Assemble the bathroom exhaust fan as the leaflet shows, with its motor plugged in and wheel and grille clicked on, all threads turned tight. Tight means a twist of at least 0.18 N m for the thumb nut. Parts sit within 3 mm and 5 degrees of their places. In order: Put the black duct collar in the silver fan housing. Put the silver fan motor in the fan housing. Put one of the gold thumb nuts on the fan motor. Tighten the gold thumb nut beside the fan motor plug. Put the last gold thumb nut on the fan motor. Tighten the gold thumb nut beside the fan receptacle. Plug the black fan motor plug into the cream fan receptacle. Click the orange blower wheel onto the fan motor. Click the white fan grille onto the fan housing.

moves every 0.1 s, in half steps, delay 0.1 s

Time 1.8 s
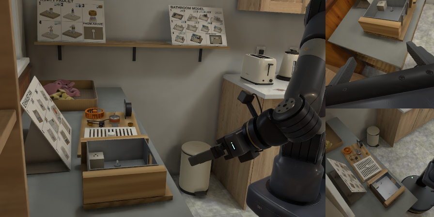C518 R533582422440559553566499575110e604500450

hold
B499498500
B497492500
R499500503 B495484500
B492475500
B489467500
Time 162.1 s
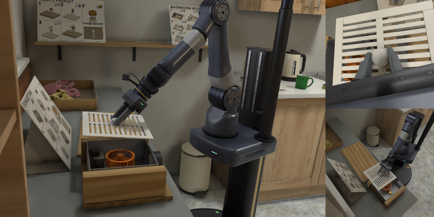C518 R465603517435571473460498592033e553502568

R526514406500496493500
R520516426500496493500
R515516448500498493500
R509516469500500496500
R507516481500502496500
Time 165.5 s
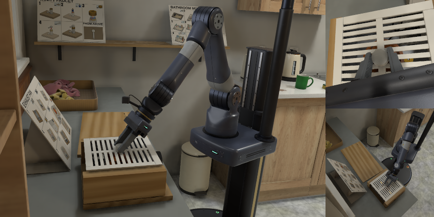C518 R471617495442577473459500591033e545510550

R499502503500500500500
R501494502
R501492502
hold
hold
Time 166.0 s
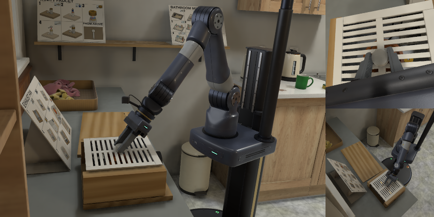C518 R471617495442577474459500591033e545510551

R501496502500500500511
R501498502
hold
hold
hold
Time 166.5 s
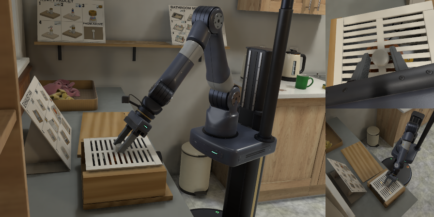C518 R471616495442577474458500591044e545509551

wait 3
R508484505
R515464509
R525440513
R534426517
R541414519
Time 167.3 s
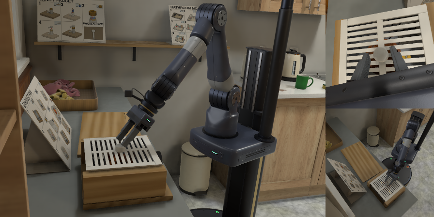C518 R474610496442577474459500591044e550506555

R541410519
R538414519
R535420518
R527440514
R518460510
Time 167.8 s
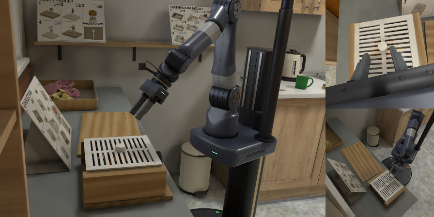C518 R485587501442577473458500591044e566499571

R508480505
R501492502
hold
hold
hold
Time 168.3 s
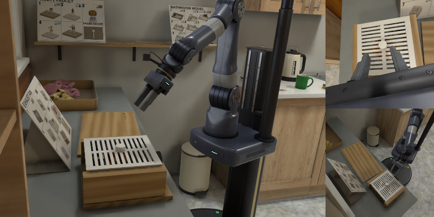C518 R487582502442577474458500591044e570499575

hold
hold
hold
hold
hold
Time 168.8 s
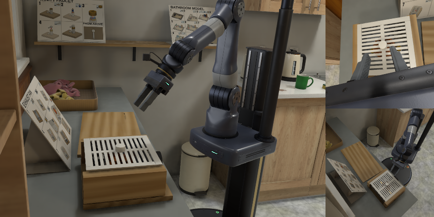C518 R487582502442577474458500591044e570499575

done
